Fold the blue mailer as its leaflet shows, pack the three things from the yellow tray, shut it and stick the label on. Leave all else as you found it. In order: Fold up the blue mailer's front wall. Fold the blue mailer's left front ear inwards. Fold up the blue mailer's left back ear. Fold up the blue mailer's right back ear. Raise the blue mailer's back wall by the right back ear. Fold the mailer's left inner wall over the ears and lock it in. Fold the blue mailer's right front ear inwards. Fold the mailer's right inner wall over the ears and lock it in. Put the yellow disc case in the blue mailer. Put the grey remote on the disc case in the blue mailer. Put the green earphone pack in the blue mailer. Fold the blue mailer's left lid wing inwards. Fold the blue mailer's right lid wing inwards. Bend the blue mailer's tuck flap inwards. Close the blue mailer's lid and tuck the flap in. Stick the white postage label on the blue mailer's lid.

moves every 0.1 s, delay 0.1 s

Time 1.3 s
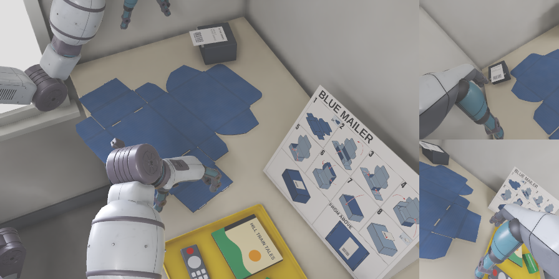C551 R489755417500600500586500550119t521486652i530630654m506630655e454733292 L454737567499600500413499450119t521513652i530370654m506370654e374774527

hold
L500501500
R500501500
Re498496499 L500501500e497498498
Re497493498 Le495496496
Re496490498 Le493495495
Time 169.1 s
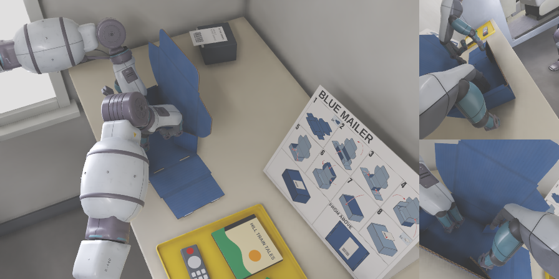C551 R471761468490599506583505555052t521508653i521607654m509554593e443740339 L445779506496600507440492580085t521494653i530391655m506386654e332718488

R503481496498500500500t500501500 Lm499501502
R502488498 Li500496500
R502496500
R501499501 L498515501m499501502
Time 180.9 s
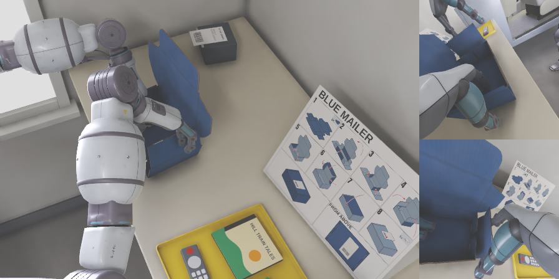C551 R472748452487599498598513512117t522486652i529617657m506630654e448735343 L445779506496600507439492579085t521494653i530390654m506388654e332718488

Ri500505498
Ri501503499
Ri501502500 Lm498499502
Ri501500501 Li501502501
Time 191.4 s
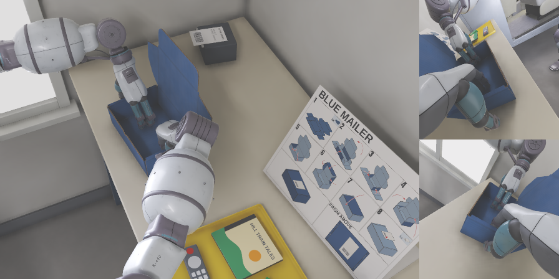C551 R478777461500600500452500588005t522543652i529567653m506570653e466719332 L445779506496600507440492579085t521494653i530390655m506388654e332718488

Rt502523492i500484494m501492497 L498513501
R500501502499500500500t502524491i499483493m500492497 L499506500
R500501502498500500500t502525491i499483493m500492497 L500496500
R500501502496499501500 L500483500
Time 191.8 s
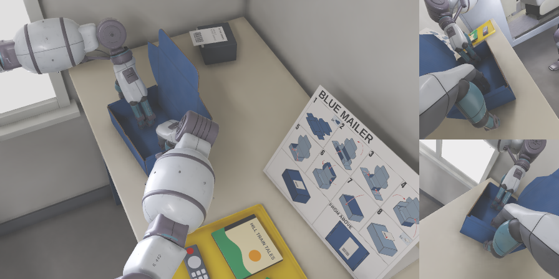C551 R478777462500600499452501588004t522543652i530566654m506569654e466719333 L445779506495600508440490579084t521494653i529389655m506389655e332718488

R500502501495499501500 L500475500i501500500
L500481499i501501500m500500499
Lm500501499
hold
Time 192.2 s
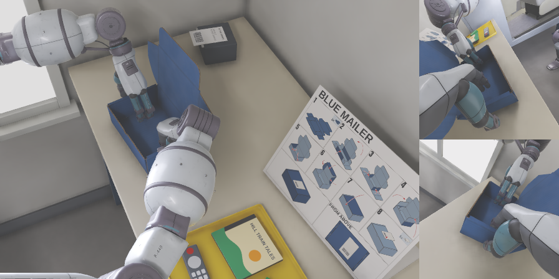C551 R478777462499600495451504587004t522543652i531566654m506568654e467717335 L445771506493599510440488579084t521494653i530390655m506390655e331715490

hold
R500502499499500500500
R499503499
L499498498t500496500i500502500m500502500
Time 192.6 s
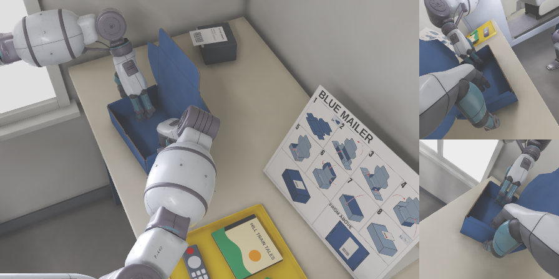C551 R478777462500600495451504587004t522543652i530566654m506568653e467717335 L445771506493599510440487579084t521494653i530390655m506390655e332715490

R499503500497500501500 L500483494t500493500i500506500m500506500
R499504501495500501500 L501470488501499499500t500490500i500509500m500509500
R499504501495500500500 L503468477502499498500t500489500i500511500m500511500
R500504500497500500500 L504477465503498497500t500488500i500511500m500511500
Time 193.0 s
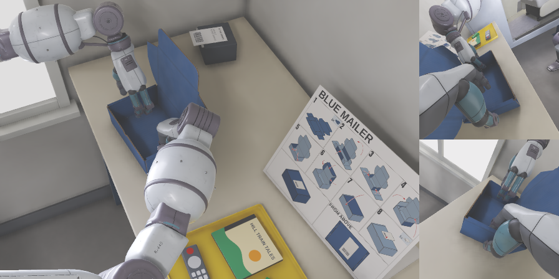C551 R478777462499599490451508587004t522543652i530566654m506568653e467716338 L446760499495599512439487578062t521483653i530401655m506400655e329713491

L508484453504498496500t500490500i500511500m500511500
L511489446504497494500t500491500i500511500m500511500
L513493442505497494500t500492500i500511500m500511500
L513497444505496493500t500492500i500505500m500505500
